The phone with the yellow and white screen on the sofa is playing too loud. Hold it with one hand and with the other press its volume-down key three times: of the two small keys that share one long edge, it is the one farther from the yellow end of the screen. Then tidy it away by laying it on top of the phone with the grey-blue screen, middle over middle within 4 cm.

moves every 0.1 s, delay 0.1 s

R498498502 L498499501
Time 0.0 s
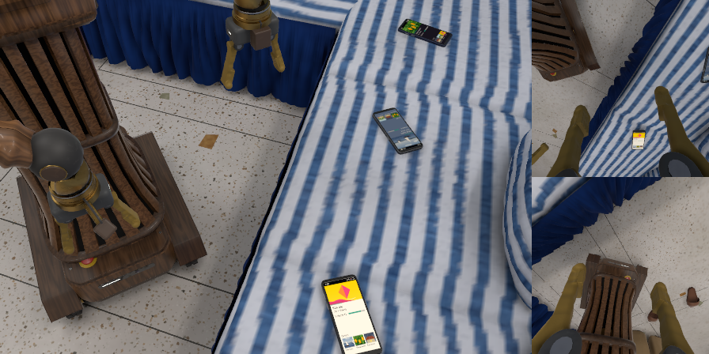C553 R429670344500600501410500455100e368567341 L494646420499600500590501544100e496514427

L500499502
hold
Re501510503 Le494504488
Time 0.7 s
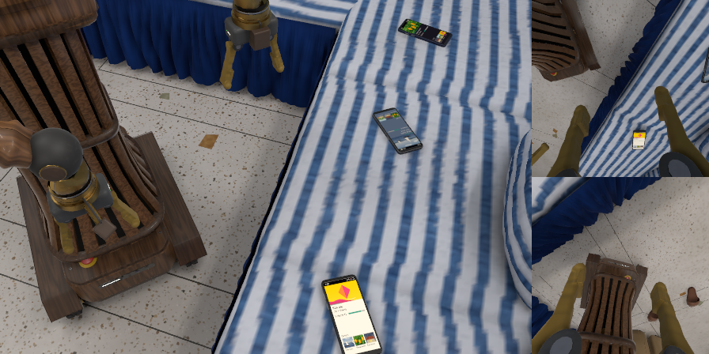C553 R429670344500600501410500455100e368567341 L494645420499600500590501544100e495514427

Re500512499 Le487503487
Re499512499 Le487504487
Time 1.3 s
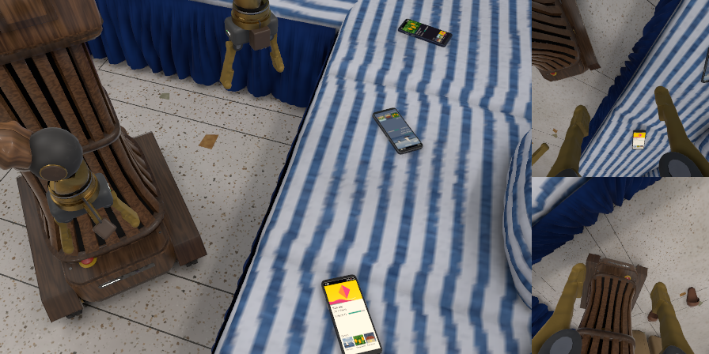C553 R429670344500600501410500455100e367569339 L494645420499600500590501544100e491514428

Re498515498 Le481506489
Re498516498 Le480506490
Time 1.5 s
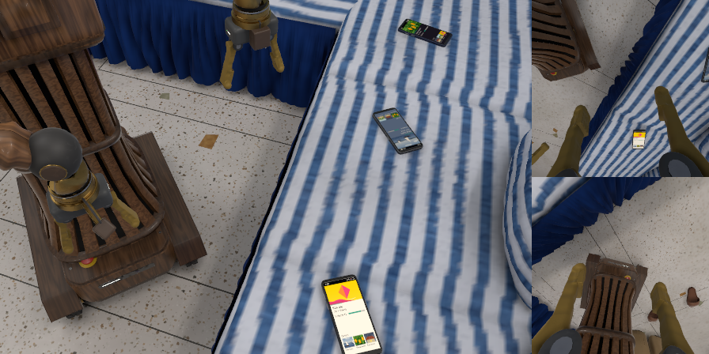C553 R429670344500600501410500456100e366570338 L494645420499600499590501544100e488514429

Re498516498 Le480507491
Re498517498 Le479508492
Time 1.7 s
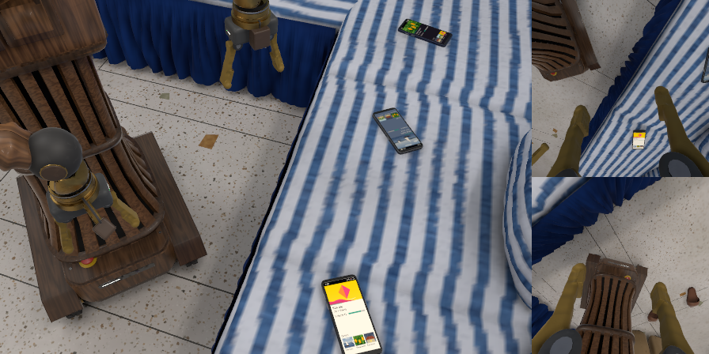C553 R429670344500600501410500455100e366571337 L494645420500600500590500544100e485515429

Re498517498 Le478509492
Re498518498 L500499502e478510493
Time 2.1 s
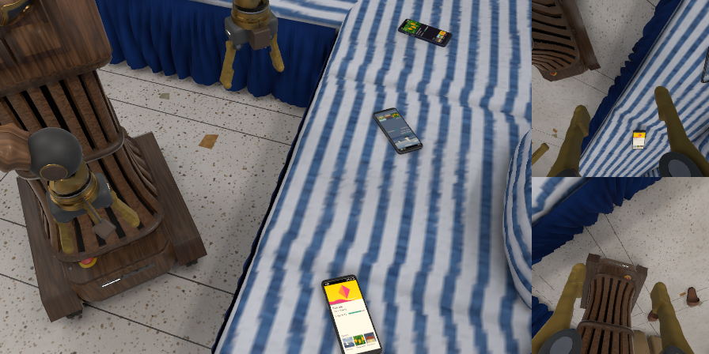C553 R429670344500600501411500455100e364574336 L494645420500600500590500544100e478516431

R500499501e498518499 Le478513492
Re498518499 Le478514493
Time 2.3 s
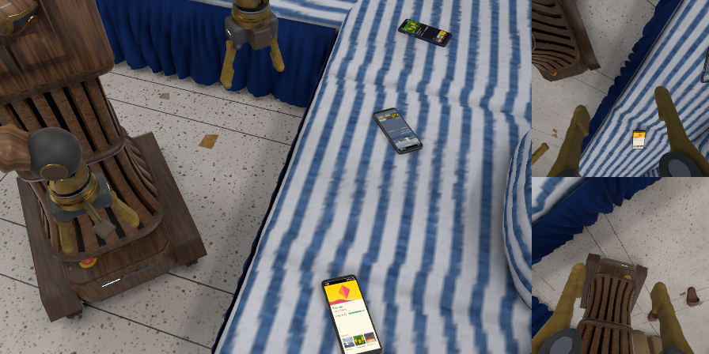C553 R429670344500600501410500455100e363576336 L494645421500600500590500544100e474517432

Re498518499 Le478515493
Re498519499 Le479516494
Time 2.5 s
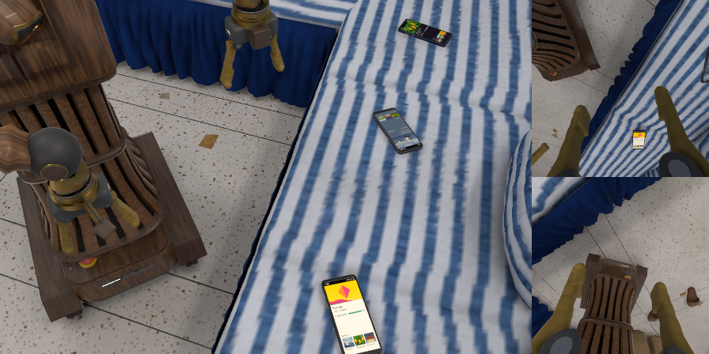C553 R429669344500600501410500456100e362577335 L494645421500600500590500545100e469518433

Re498519499 Le480517494
Re498519500 Le480518494
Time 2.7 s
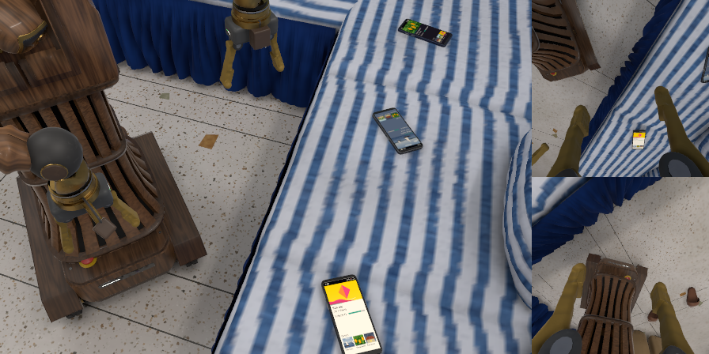C553 R429669344500600500411500455100e361579335 L494645420500600500590500544100e465520435

Re498519500 Le480519494
Re498519500 Le481520494
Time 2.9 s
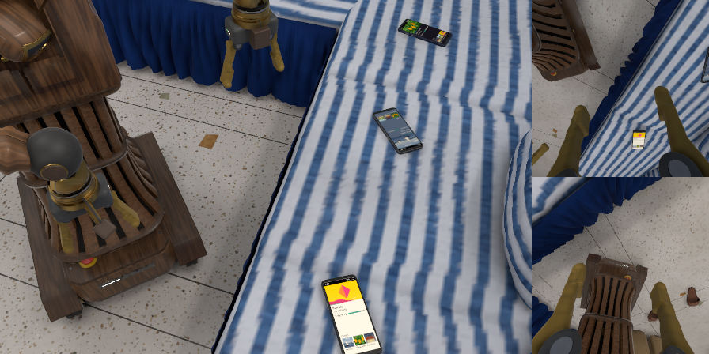C553 R429669344500600500410500456100e360581335 L494645421500600500590500544100e461522436

Re498519500 Le482520494
Re499520500 Le484521494
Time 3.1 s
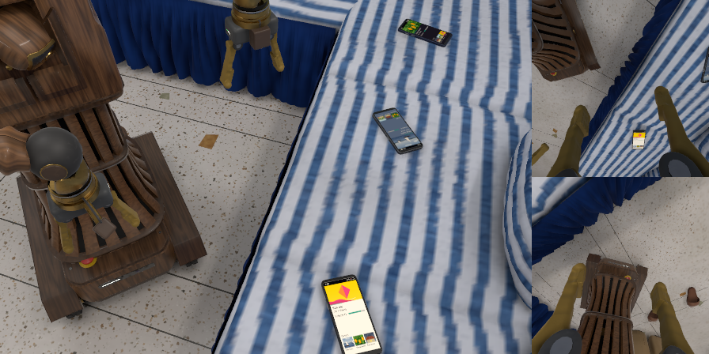C553 R429669344500600501410500456100e360583335 L494645421500600500590500544100e456525437

Re499520500 Le485521495
R499500501e499520501 Le486522495
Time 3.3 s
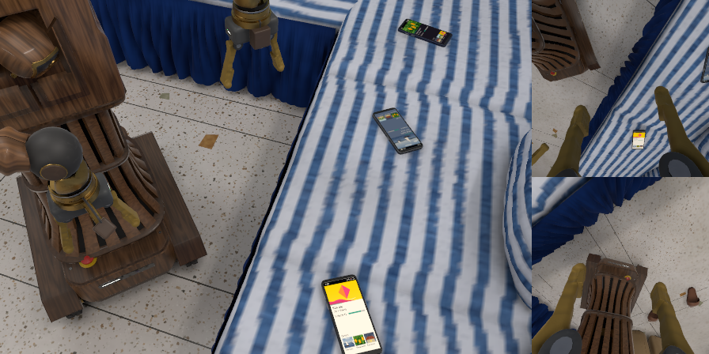C553 R429669344500600501410500455100e359585335 L494645421500600500590500544100e452527438

Re499520501 Le486523495
Re499520501 Le487524495
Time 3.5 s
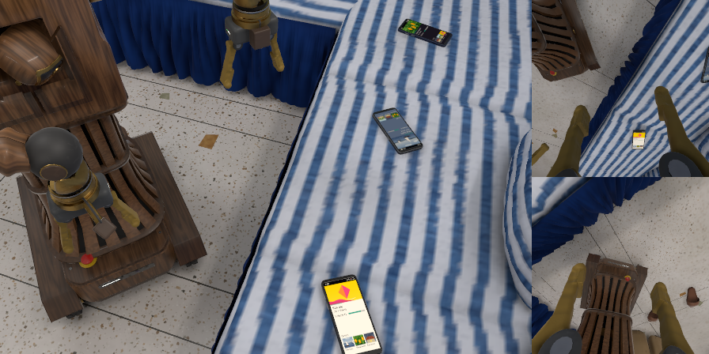C553 R429669344500600500410500455100e358587336 L494645421500600500590500544100e449530439

Re499520501 Le488524495
Re500519501 L500500501e491522494
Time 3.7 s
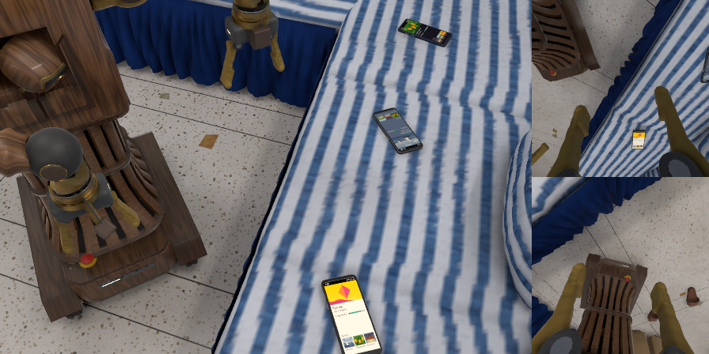C553 R429670344500600500410500455100e357589336 L494645421500600500590500544100e445534441

R499500501e501518501 Le494520493
Re501516500 Le497517492
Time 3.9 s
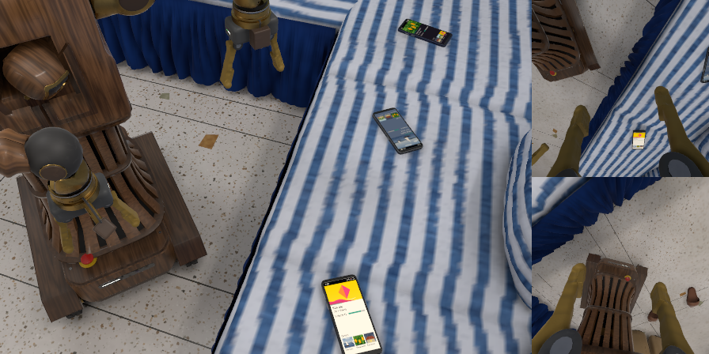C553 R429670344500600501410500455100e356591336 L494645421500600500590500544100e441537442

Re502515500 Le499515492
Re502514500 Le500514492
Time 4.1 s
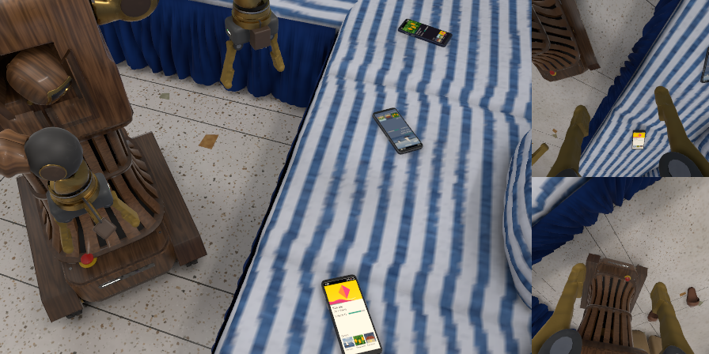C553 R429670344500600501410500455100e356593337 L494645421500600500590500544100e439540443

hold
Re503513500 L499500501e502511489
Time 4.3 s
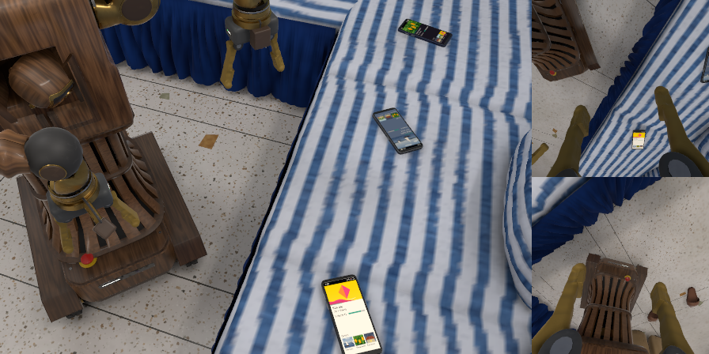C553 R429670344500600501410500455100e356594337 L494645421500600500590500545100e438542443

Le502510487
R499501501
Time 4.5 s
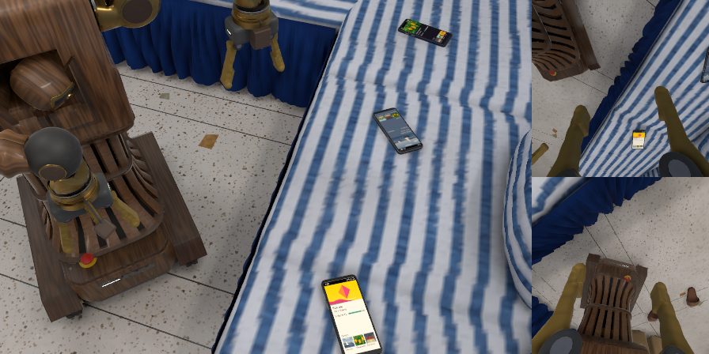C553 R429669344500600500410500455100e355594337 L494645421500600500590500545100e437543444

hold
hold
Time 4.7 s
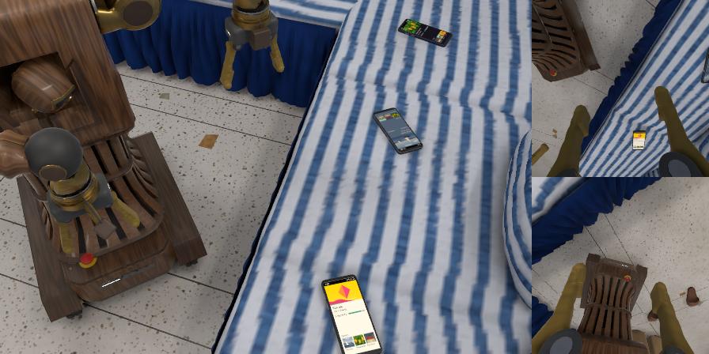C553 R429670344500600501410500455100e355595337 L494646421499600500590500544100e436544443

hold
hold
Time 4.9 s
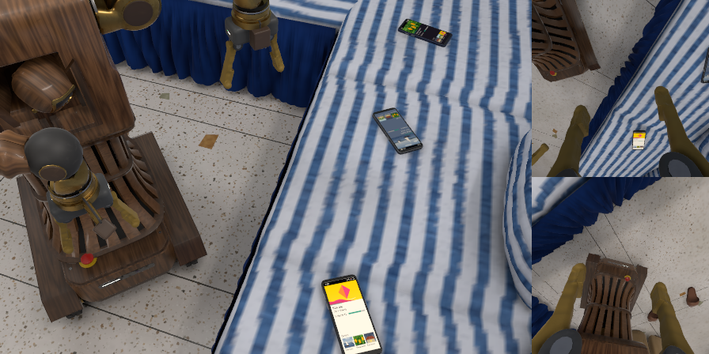C553 R429670344500600501410500455100e355595337 L494645421500600500590500544100e436544443

hold
hold
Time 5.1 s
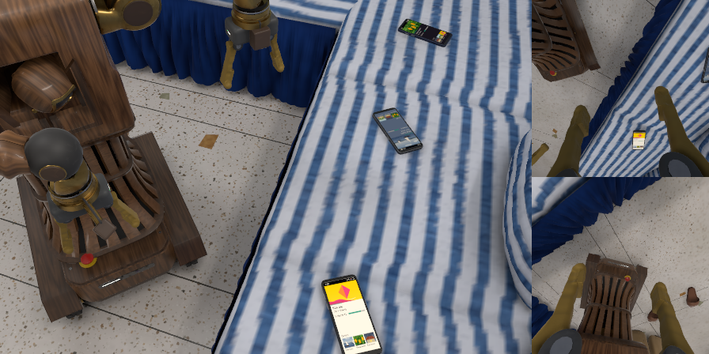C553 R429670344500600501410500455100e355595337 L494646421500600500590500544100e436544443

hold
hold
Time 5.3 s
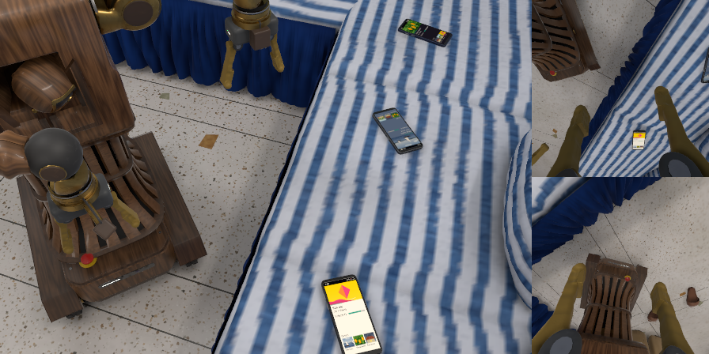C553 R429670344500600501410500455100e355595337 L494646420500600500590500544100e436544443

hold
R503499500498498497460 L505505490496490500500e510509474
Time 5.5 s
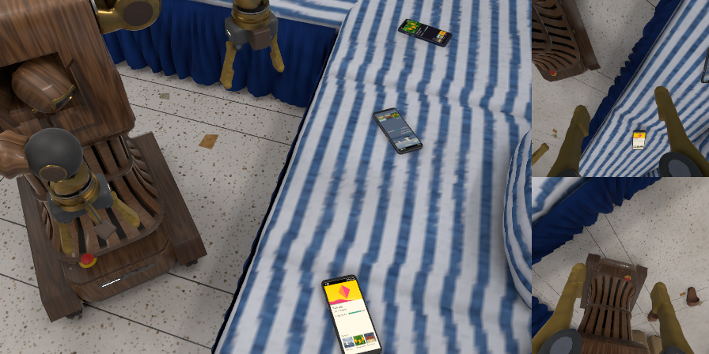C553 R429670344500600501410500455100e355595337 L494646420500600500590500544100e436544443

R508499498496496495460 L512512477492479499500e516513464
R513499495494494492460 L519520464489468500500
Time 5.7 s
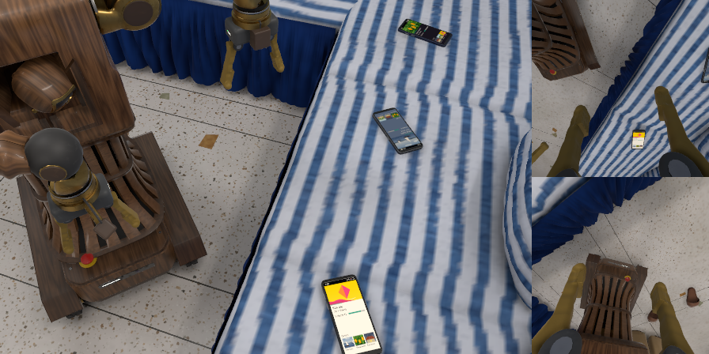C553 R429670344501600500411501455097e355595337 L495646419500600498588501547100e436545442

R517500494492492490460 L523523456487461501500
R518499493491491488460 L524525452485457503500
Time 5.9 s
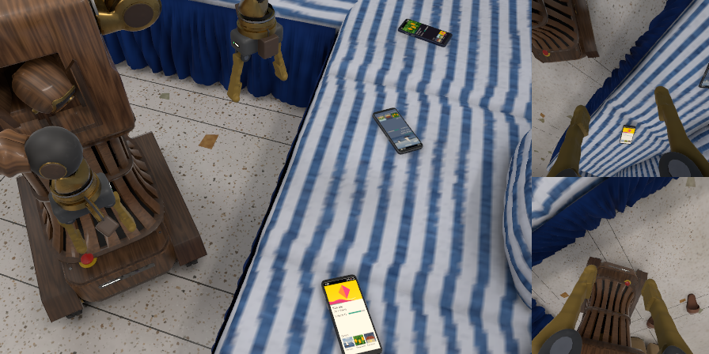C553 R432670343505600497412503452061e355595337 L498649413501600492578504562100e439547436

R519499493490490488460 L525526450483456505500
R519499493490490488472 L525526450482456507500
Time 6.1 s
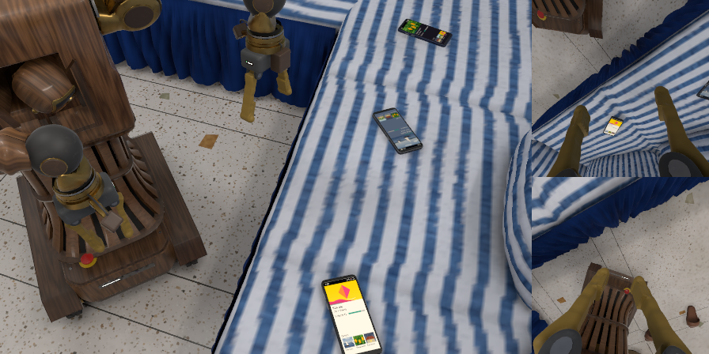C553 R435670342513599492416506447028e355595337 L502653404502599484559512580100e444549432

R520499493490490488500 L525525450482456509500e541526473
R520499493491490488500 L525525449482457511500e541528474
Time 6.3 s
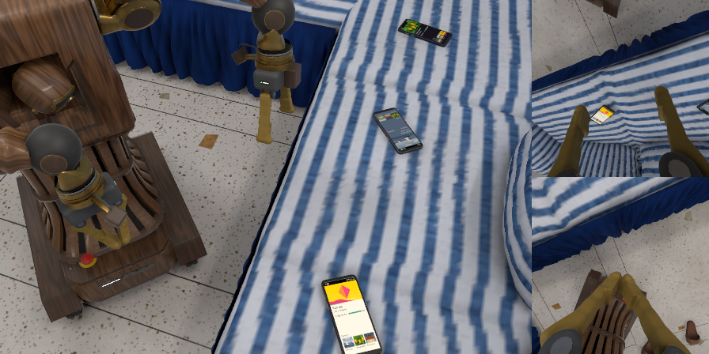C553 R439670340521597487420509441000e355595337 L507658395504597474534523591100e451552429

R519499493491490488500 L525525449481458512500
R519499493491491488500 L525525450480459514500
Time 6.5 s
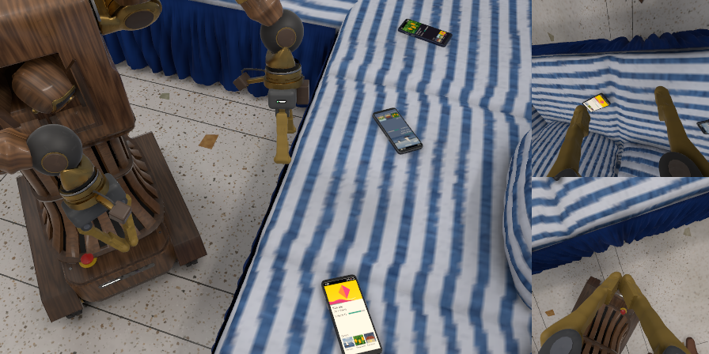C553 R442670339529594483425511435000e355595337 L512663385506594466507534594100e457556425

R519499493490491487500 L525525451480459517500
R520499493490490487500 L524525451479461519500
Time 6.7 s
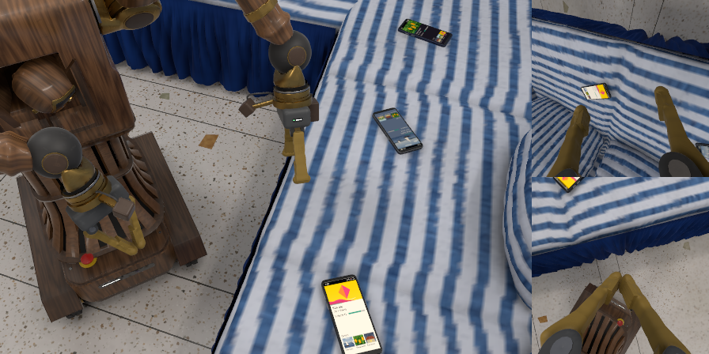C553 R446670337537591479429513430000e354595337 L516667376508590457480544588100e465560424

R520499494490490488500 L524525450479462521500
R519499494491490488500 L524525451479463522500
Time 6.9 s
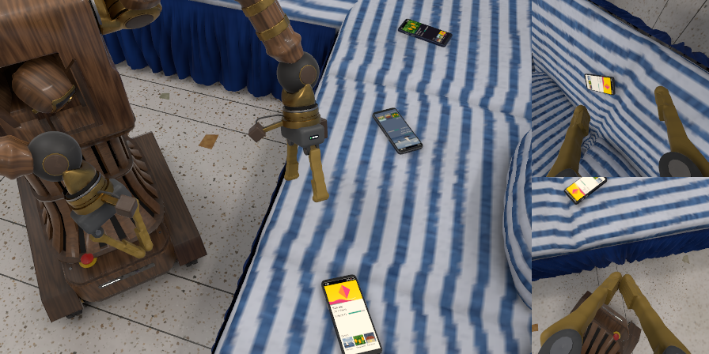C553 R450670336545586476435514425000e354596337 L521672367510585448454550573100e473565423

R519499495491490488500 L525524451479464524500
R518499494491491488500 L524524452478466526500
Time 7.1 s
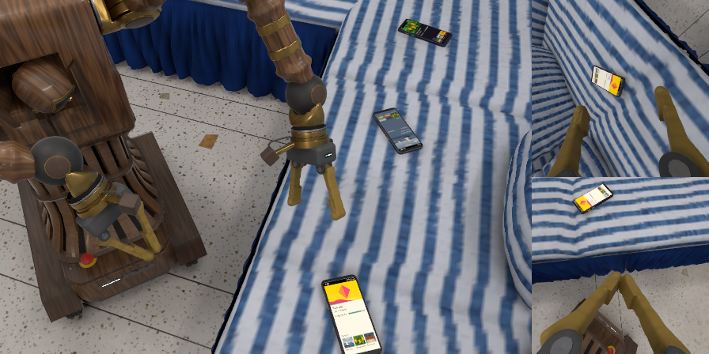C553 R454669334553581474441514421000e354597336 L525676357512579440432550554100e480572422

R518498495491491488500 L524524452477467527500e529562480
R514499496492492490500 L524524452477469529500
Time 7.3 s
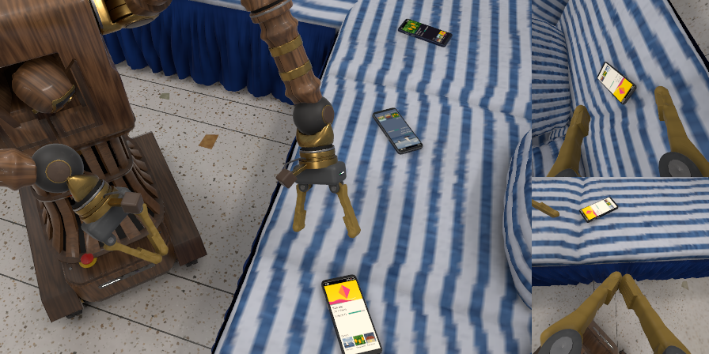C553 R457669333560575473447513416000e354599336 L530681348513573433415543531100e487581421

R510499497494494493500 L523523453478471529500
R506499499497497496500 L520520461480476526500
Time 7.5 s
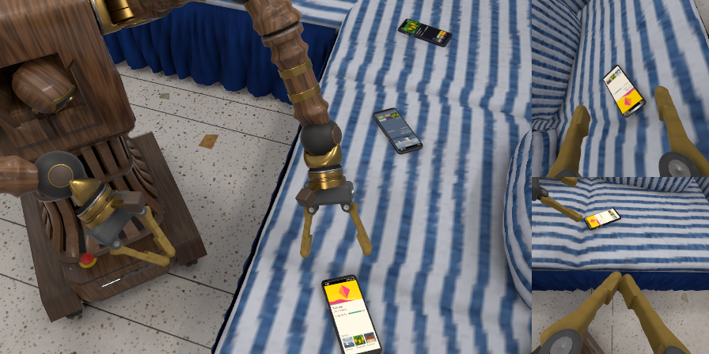C553 R460669332567570473452512413000e354602335 L534685339515566426405530508100e491590418

R502499501 L515516470484482521500
L508509483490489513500
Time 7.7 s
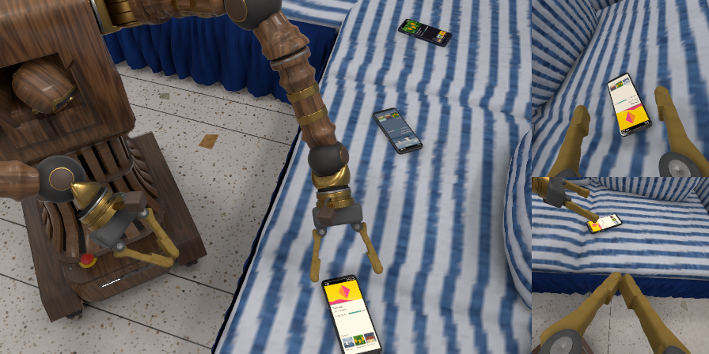C553 R462669331569567473455511411000e354603334 L539689331516559421401513490100e494600416

L502504494495495506500
L499500500
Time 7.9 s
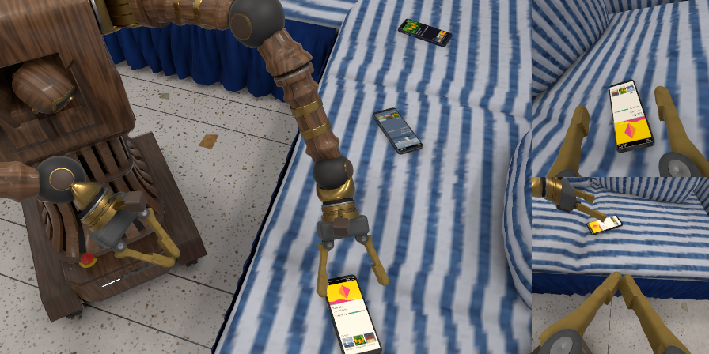C553 R462669332570566473455511411000e354603334 L541691326517555418402501481100e495607415

hold
R499500501
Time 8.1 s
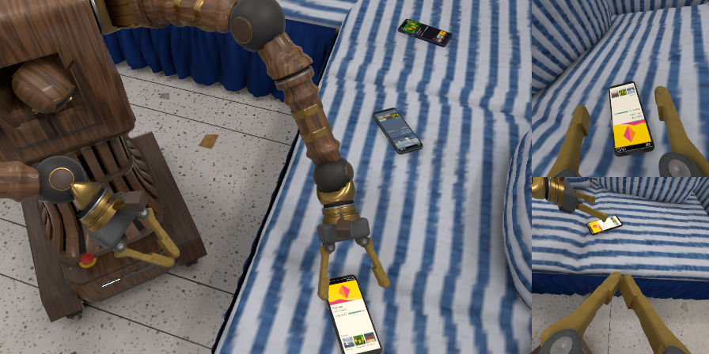C553 R462669332570566473455511411000e354603334 L541692326517554418402500480100e496608415

hold
hold
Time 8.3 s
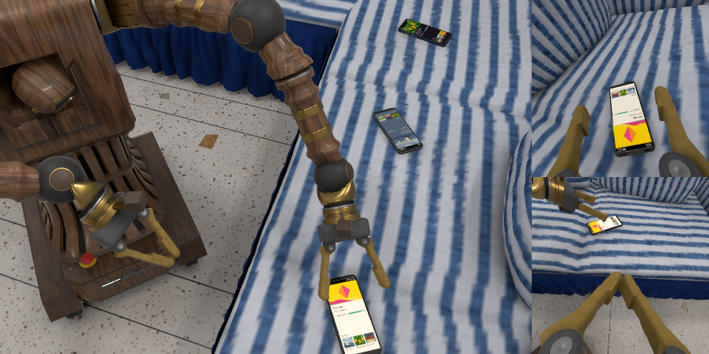C553 R462669332570566473455511411000e354603334 L541692326517554418402500480100e496608415

hold
L497498503
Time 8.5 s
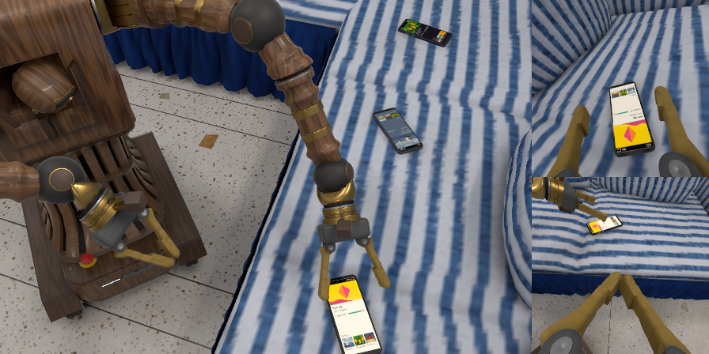C553 R462669331570566473455511412000e354603334 L541692326517554418402500480100e496608415

hold
hold
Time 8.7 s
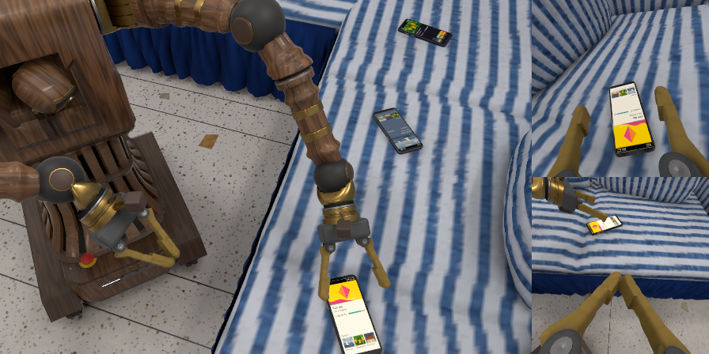C553 R462669331570566473455511412000e354603334 L541692326517554418402500480100e496608415

L498499502
hold
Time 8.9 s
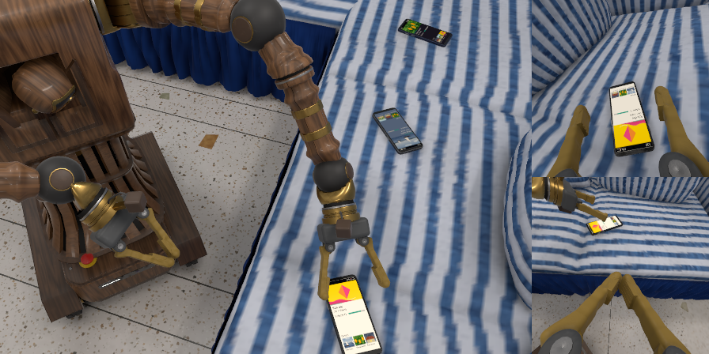C553 R462669331570566473455511412000e354603334 L541692326517554418402500480100e496607415

hold
L499510496
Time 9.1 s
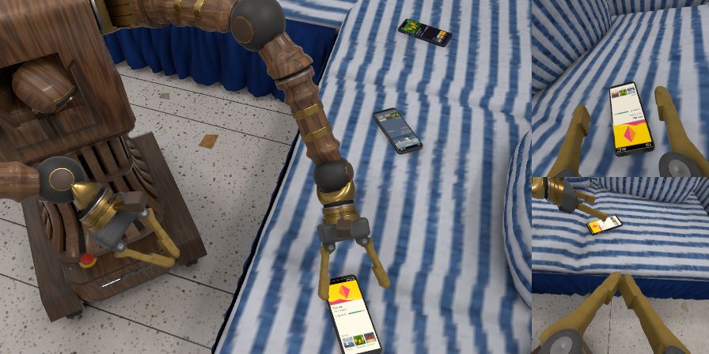C553 R462669331570566473455511411000e354603334 L541692326517554418402500480100e496608415

L500521490
R499500502 L501534485
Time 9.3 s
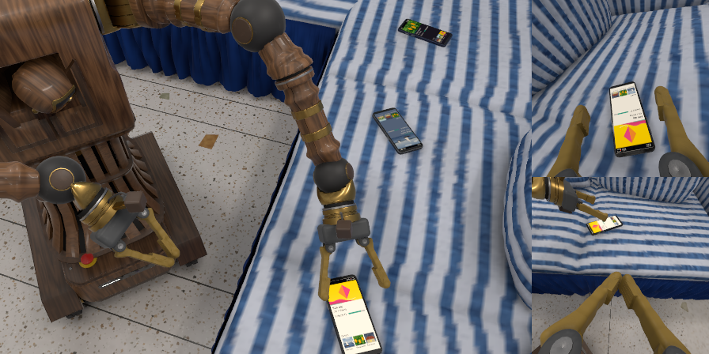C553 R462669332570566473455511411000e354603334 L542692325517554418402500480100e496609414

L502537483
L501533486500499500500
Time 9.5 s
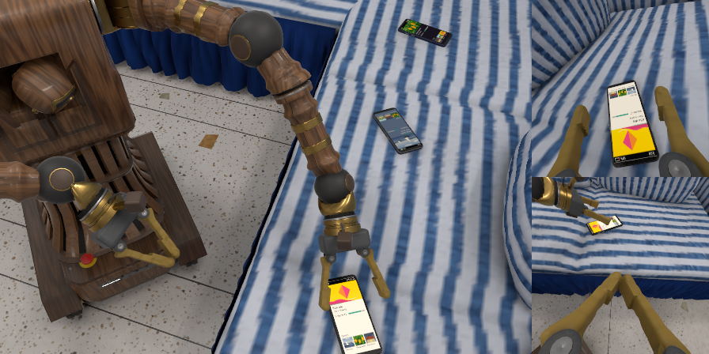C553 R462669332570566473455511412000e354603334 L542698322517554418402500480100e495616411

L499524490
L497512496
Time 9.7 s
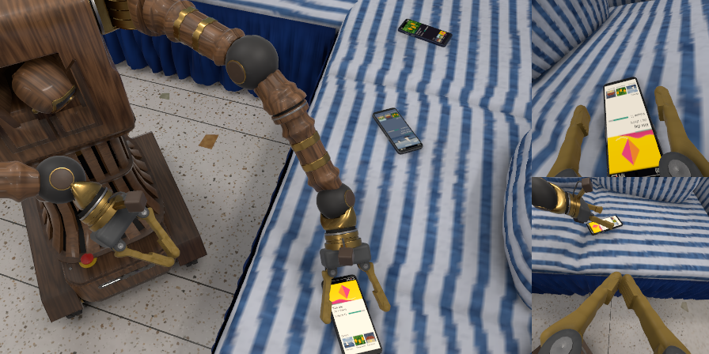C553 R462669332570566473455511412000e354603334 L543705319517555418402499480100e492625408

hold
hold
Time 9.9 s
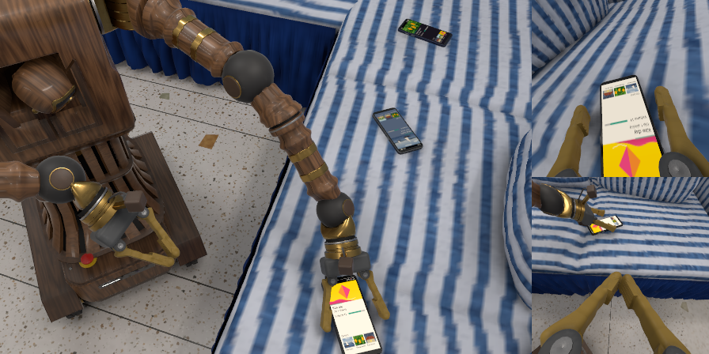C553 R462669332570566473455511412000e354603334 L543709317517555418402499479100e491630406

hold
L497498505500500500460
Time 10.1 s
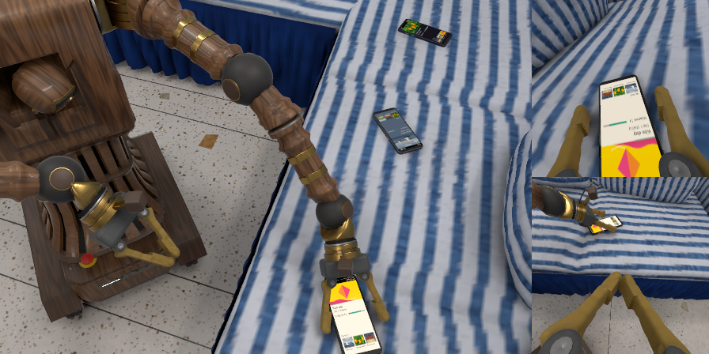C553 R462669332570566473455511412000e354603334 L543709316517554418402499479100e491631406

L497498505500500500460
L496498505500500500460
